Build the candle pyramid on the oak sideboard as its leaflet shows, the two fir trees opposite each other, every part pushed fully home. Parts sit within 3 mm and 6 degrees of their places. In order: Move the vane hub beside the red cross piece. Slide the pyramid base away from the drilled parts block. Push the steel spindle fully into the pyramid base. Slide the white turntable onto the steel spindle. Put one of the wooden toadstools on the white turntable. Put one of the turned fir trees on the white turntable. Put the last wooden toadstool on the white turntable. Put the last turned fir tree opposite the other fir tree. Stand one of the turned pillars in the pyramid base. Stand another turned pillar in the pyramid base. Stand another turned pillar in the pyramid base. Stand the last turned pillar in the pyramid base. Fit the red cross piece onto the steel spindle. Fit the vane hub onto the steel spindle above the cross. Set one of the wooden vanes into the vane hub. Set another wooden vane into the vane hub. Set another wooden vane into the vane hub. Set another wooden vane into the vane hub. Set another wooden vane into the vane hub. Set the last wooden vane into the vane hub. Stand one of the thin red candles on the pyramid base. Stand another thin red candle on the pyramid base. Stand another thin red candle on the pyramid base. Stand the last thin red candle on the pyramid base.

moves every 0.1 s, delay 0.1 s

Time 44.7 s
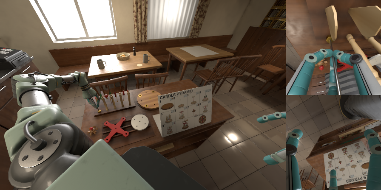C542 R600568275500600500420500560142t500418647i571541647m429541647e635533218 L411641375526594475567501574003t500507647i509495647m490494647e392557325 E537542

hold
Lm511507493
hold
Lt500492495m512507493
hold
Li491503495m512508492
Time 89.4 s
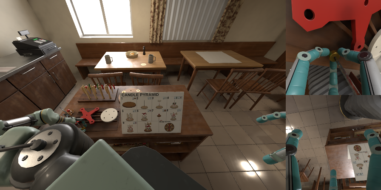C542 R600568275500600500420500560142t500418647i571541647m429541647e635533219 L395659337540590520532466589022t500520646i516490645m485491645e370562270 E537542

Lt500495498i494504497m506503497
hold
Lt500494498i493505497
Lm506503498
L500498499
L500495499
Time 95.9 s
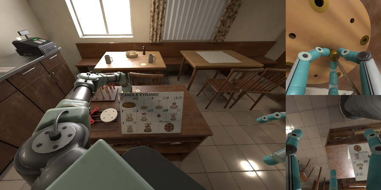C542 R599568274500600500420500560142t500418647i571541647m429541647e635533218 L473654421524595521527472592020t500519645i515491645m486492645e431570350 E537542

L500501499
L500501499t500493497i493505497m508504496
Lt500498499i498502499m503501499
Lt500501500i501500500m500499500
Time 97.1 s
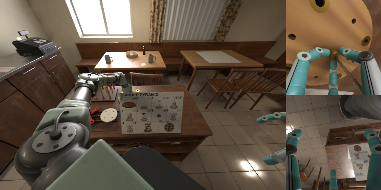C542 R599568274500600500420500560142t500418647i571541647m429541647e635533219 L473655421524595521527472592023t500522646i514491643m483490645e431570350 E537542

Lt500499499i506497503
Lt500502499i510495503m498499499
Lt500503500i511494504m497499500
Lt500503500i512494504m497499500
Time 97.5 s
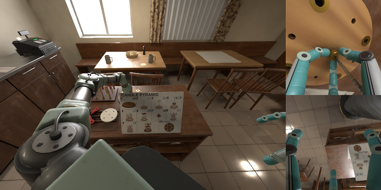C542 R599568274500600500420500560142t500418647i571541647m429541647e635533219 L473655421524595521527472592025t500523645i515491644m483490644e431570350 E537542

Li512494504
Li512494504
L498498498i512493504
L498495498i513493504
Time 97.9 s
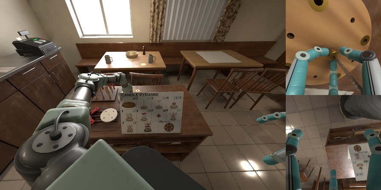C542 R599568274500600500420500560142t500418647i571541647m429541647e634533219 L473655421524595521527472592029t500525645i518490644m480489645e431570350 E537542

L498492499i512493504
L500490499
L501488499
L503487499i501499500
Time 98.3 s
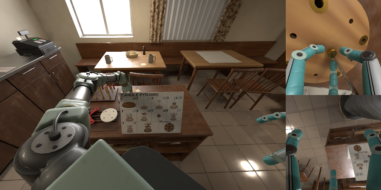C542 R599568274500600500420500560142t500418647i571541647m429541647e635533218 L473653421524595521527473592038t500525645i529484648m480489645e431569350 E537542

L502489499t500501501i495503499m498499501
Li494503498m497498501
L500497498t500502501i495503499
Lm498499501
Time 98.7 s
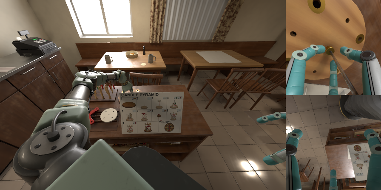C542 R599568274500600500420500560142t500418647i571541647m429541647e635533218 L474650421524595521527472592037t500526646i525486647m478488646e430568350 E537542

hold
Lt500496500i497502500m502501501
L499498497501500499500t500498499i497502499m502501499
L498499497502500498500t500494498i492504497m507504497
L498500497t500494500i494503500m506503500
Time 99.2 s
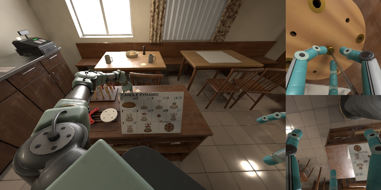C542 R599568274500600500420500560142t500418647i571541647m429541647e635533218 L474650421525594522527472592033t500524646i521488646m479488646e430568350 E537542

L499501497501500498500t500497501i498501501m502501501
Lt500498500i497502500m503502500
L501499498t500499501i499501501m501501501
Lt500496501i497502501m503502501
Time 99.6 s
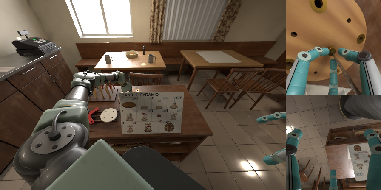C542 R599568274500600500420500560142t500418647i571541647m429541647e635533218 L473651421527594523526470592023t500520646i517491646m483490646e428568349 E537542

Lt500497501i497502501m503501501
Lt500495500i496502500m504502500
Lt500496499i495503498m505503498
Lt500497500i498501500m502501500
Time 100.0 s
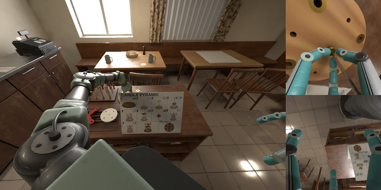C542 R599568274500600500420500560142t500418647i571541647m429541647e635533218 L473651421527594523526470592015t500515647i513493647m487492647e428568349 E537542

Lt500496499i495503498m505503498
L500500498t500500501i500500501m500500501
L500502498t500501500
L500503498
L500502499i501499500
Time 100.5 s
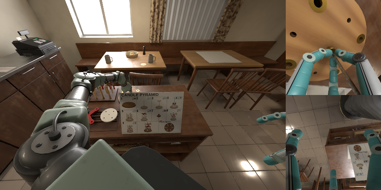C542 R599568274500600500420500560142t500418647i571541647m429541647e635533218 L473651421527594523526470592009t500513647i511494646m489494646e428568349 E537542

L500503498
Li502498501
L501502498i503498502
Lt500504500i508495502m495497500
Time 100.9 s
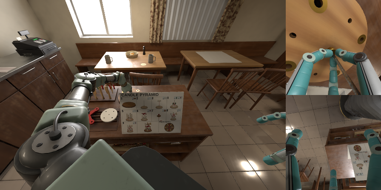C542 R599568274500600500420500560142t500418647i571541647m429541647e635533218 L473652421527594523526470592009t500514646i509495645m489494647e429569349 E537542

L501499498t500512500i517489502m487492500
L500497498i519488502m486492500
L499493498t500508500i520487502m492495500
L497492498i517489503m498499500
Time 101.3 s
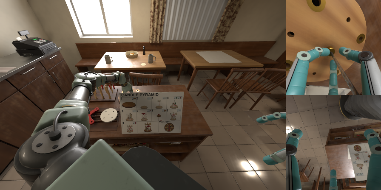C542 R599569274500600500420500560142t500418647i571541647m429541647e635533218 L474652421527594523526470592033t500524647i520489645m478487647e428569349 E537542

L499492498i502499501
Li495503500
Li492505500
hold
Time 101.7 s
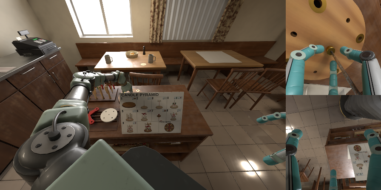C542 R599568274500600500420500560142t500418647i571541647m429541647e635533218 L473650421527594523526470592039t500526647i526484647m478487647e428568349 E537542

hold
L494494497
L487491496
L481488494
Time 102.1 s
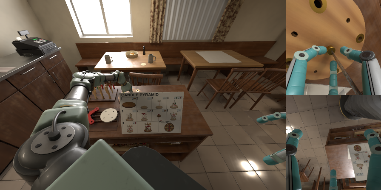C542 R599568274500600500420500560142t500418647i571541647m429541647e635533218 L472650421527594523526470592036t500526647i523487647m478487647e427568349 E537542

L480488493
L481488493
L484490494
L490492496
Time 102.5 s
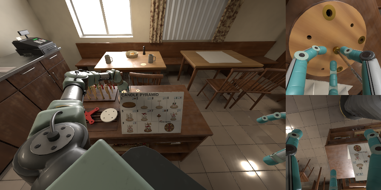C542 R599568274500600500420500560142t500418647i571541647m429541647e635533218 L465646419527594523526470592036t500526647i523487647m478487647e421565346 E537542

hold
hold
hold
Lt500501500m499500500
Lt500513503i511494503m489494503
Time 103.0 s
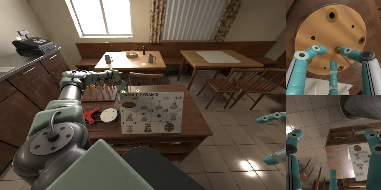C542 R599568274500600500420500560142t500418647i571541647m429541647e635533218 L464645419527594523526470592036t500526647i523487647m478487647e419564345 E537542

Lt500541503i536480503m464479503
Lt500565491i557467492m441466491
Lt500562483i556468483m441466482
Lt500544478i543475478m458476478
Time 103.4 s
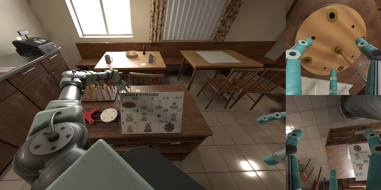C542 R599568274500600500420500560142t500418647i571541647m429541647e635533218 L464645419527594523526470592134t500577646i564463648m435463648e419564345 E537542

Lt500522485
Lm492495492
hold
hold
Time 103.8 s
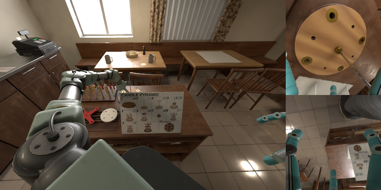C542 R599568274500600500420500560142t500418647i571541647m429541647e635533218 L464645419527594523526470592142t500608628i595445629m405445629e419564345 E537542

L502486496498496501500t500496503i496502502m504503503
L503473492495492501500t500488510i488507508m511507509
L502461487491486501500t500488510m511507509
L500460482489483501500t500488510i491505506m510506508
